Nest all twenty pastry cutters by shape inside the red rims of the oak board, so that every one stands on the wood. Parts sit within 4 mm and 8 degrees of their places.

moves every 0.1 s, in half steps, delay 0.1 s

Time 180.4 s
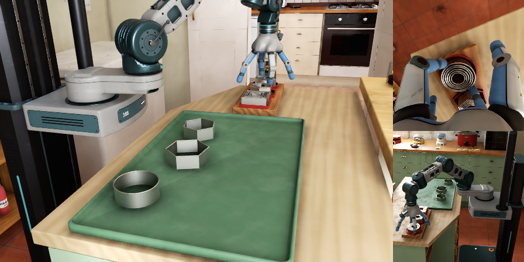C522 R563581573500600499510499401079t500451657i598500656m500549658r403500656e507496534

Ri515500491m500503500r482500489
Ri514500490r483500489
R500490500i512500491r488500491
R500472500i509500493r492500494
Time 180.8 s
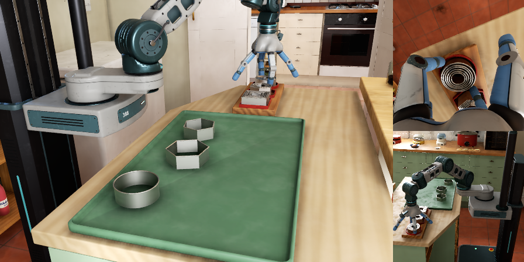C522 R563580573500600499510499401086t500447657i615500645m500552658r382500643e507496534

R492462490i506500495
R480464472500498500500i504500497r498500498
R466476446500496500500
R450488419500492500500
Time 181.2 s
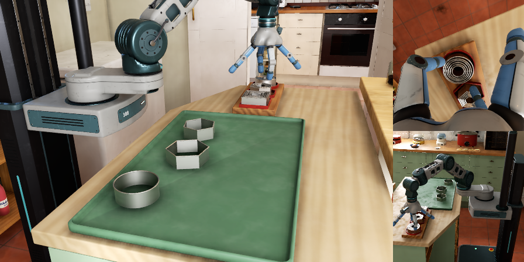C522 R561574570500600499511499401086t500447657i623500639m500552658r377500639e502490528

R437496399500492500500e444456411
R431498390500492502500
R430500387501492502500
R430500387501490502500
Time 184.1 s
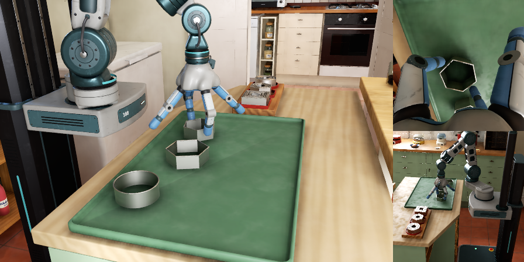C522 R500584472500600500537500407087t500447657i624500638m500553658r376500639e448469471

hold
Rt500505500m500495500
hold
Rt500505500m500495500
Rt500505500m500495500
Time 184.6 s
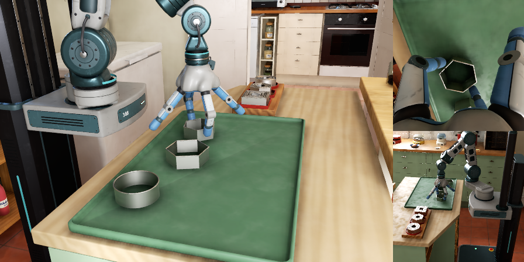C522 R500584472500600500537500407078t500452657i624500638m500548658r376500639e448469471

Rt500505500m500495500
Rt500501500m500498500
Rt500503499i499500501m500493498r501500501
Rt500507498i495500504m500487497r504500504
R500496500t500508498i493500506m500486497r507500506
R500480500t500509498i493500506r507500506
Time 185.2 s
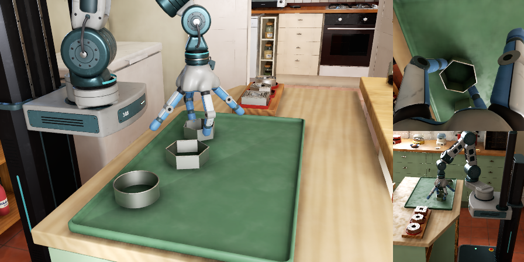C522 R500584472500600500537500407073t500454657i620500642m500546657r380500642e448469471

R502460500i493500505m500486497r507500506
R505446505i493500505r507500505
R509442515i493500505r506500504
R524450535500502500500i493500505r505500503
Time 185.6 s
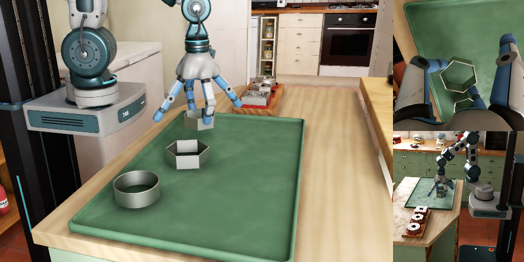C522 R501574473500600500537500407073t500454657i612500648m500546657r389500648e441468471

R543464558500504500500i493500505r506500504
R560482581500506502500i494500504r507500504
R570496596500506502500i497500502r507500504
R575500602500506500500i500500499e584510536
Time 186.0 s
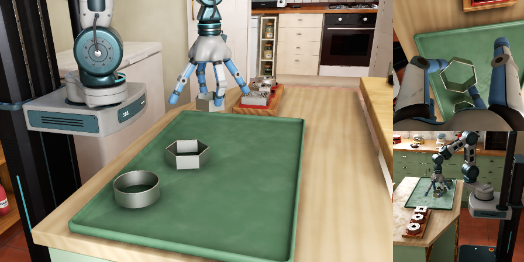C522 R513569489500600499533500406073t500454657i605500653m500546657r396500653e451468476

R573500603500508500500i501500499r504500502
R571500603502508499500i499500500r504500502
R575500604502506499500i496500502
R575500604500506498500
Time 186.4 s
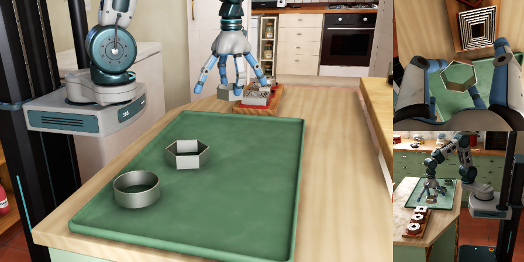C522 R529569511499600500528500404073t500454657i604500653m500546657r400500655e469471487

R575500602500508498500i495500502r502500501
R575500604500508498500
R573502601500506498500i496500502
R564502590500506498500
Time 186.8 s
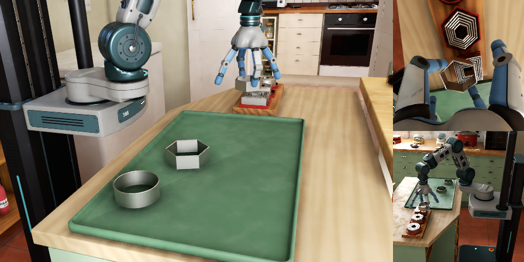C522 R544569533499600500523500403073t500454657i599500655m500546657r402500656e486477502

R555502576
R540504554500504498500
R528506536
R515504520
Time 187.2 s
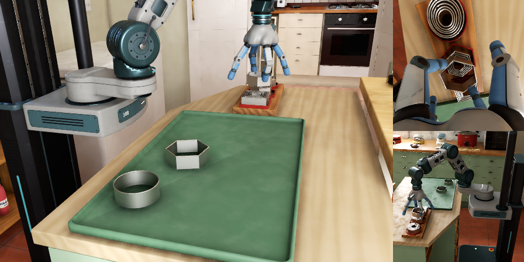C522 R553570546499600499520499402073t500454657i597500656m500546657r402500656e494482512

R508502510
hold
hold
hold
hold
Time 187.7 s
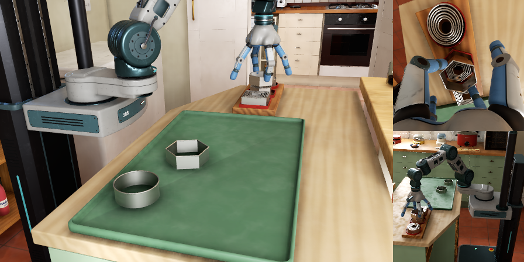C522 R555570547500600500520500402073t500454657i597500656m500546657r402500656e495482513

hold
R500500500
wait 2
R498504500
R498510501500500498500e499508496
R498518501
R500526498
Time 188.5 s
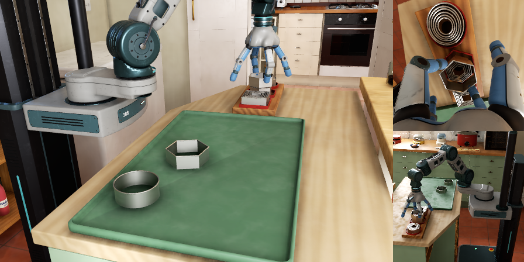C522 R554573547501600500520500402073t500454657i597500656m500546657r402500656e495484513

R500534500
R500536500
R500528500
R500518500
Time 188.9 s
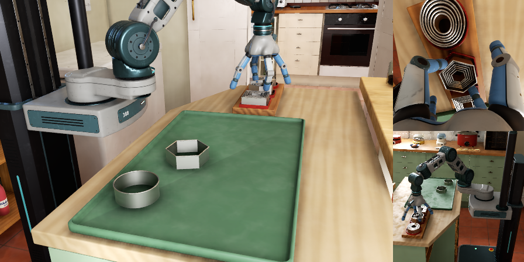C522 R554580548501600500520500402073t500454657i597500656m500546657r402500656e497486513

R500508500
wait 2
Rt500506499m500490498r501500500
Rt500502500m500496500
Rt500499500m500501500r499500500
Rt500497500m500503500r499500500
Rt500495500m500505500
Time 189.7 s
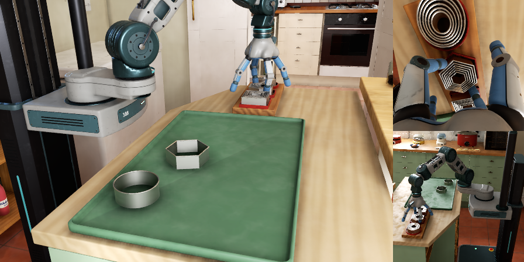C522 R554580548501600500520500402077t500452657i597500656m500548658r402500656e497486514

Rt500489500i513500493m500510500r488500493
Rt500492500i515500491m500508500r485500491
Ri515500491r485500491
Ri514500490r486500490
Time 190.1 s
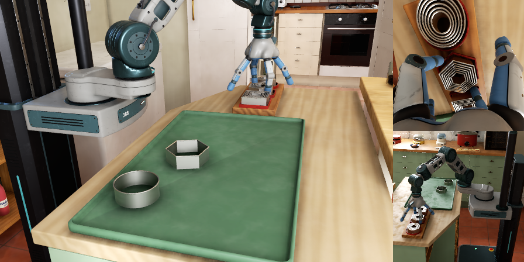C522 R554581548501600500520500402094t500443657i610500649m500556658r388500648e497486514

Ri512500491r489500491
R500498500i509500492
R500482500i506500495r495500496
R497466497
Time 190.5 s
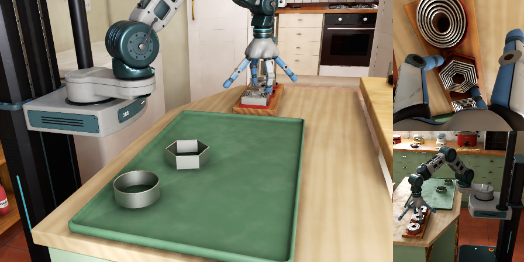C522 R554579548501600500520500402095t500443657i623500639m500557658r378500640e497485513

R488462481
R479470460500502500500r499500499
R464482431500504502500
R450492411500504502500
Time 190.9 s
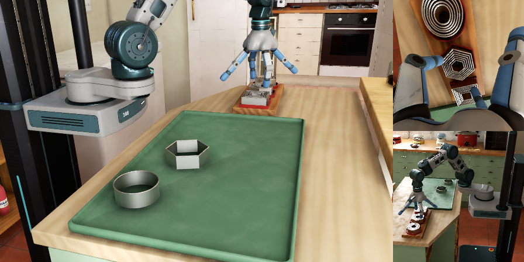C522 R550573539501600500518500402095t500443657i624500638m500557658r376500639e491480507

R442498396500504500500
R437500389500506500500
R438500387500506502500
R439500390500506502500
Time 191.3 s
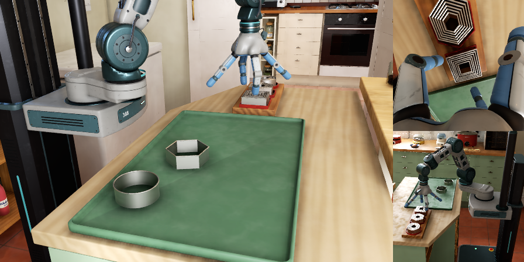C522 R537573516501600500515500401095t500443657i624500638m500557658r376500638e477474492

R439500390500504502500
R437500389500504502500
R438500387500506502500
R438500387500506502500
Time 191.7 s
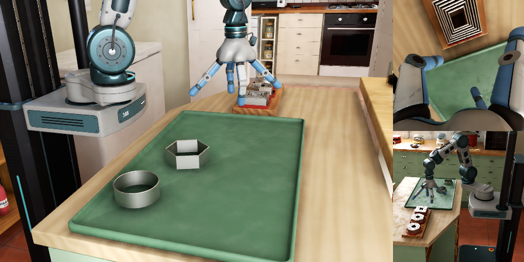C522 R524573493501600500511500401095t500443657i624500638m500557658r376500638e463470479

R439500390500506502500
R439500390500506502500
R439498390500506502500e442498460
R437498389500506502500e445500463
